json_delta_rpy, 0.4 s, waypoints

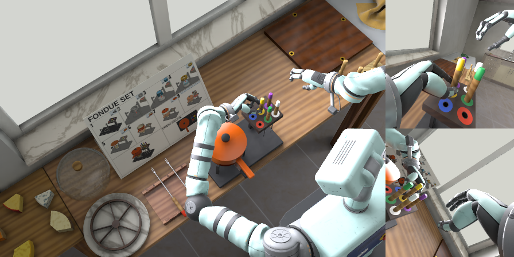R 468 -147 320, 45 2 -89, 82 39 42, 38, tips 12 14 104, 18 64 105, 3 65 106. L 510 -32 212, -58 -65 -48, -70 71 -11, 3, tips 13 -28 104, 13 -50 105, 6 -38 55. Base. Camera 8 530 1558, 38 -22 -90, -57 -82 -5

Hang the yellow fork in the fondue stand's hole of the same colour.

{"right": {"position": {"x": -0.4, "y": -0.1, "z": 0.0}, "rotation": {"roll": -0.1, "pitch": 0.0, "yaw": 0.0}, "thumb": {"thumb_x": 0.1, "thumb_y": -0.2, "thumb_z": 0.0}, "index": {"index_x": 0.0, "index_y": 0.8, "index_z": 0.0}, "middle": {"middle_x": 0.1, "middle_y": -0.5, "middle_z": -0.1}}, "left": {"position": {"x": -0.2, "y": -0.4, "z": -3.3}, "grip": 0.00, "thumb": {"thumb_x": 0.8, "thumb_y": -6.1, "thumb_z": -1.7}, "index": {"index_x": 0.9, "index_y": 5.4, "index_z": -1.6}, "middle": {"middle_x": 0.0, "middle_y": 0.0, "middle_z": -0.1}}}
